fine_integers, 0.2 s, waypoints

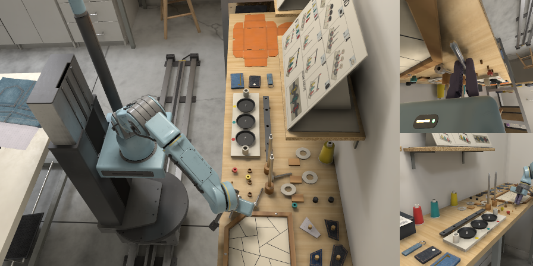R 489 -337 27, 16 39 -91, -93 37 0, 6. Base. Camera 535 -960 1169, -13 63 -77, 99 8 -10
48903,-33658,2684,-15523,22827,3396,648,0,0,0

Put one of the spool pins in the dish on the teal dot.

48887,-33121,3170,-15578,23109,3128,0,1,48,0
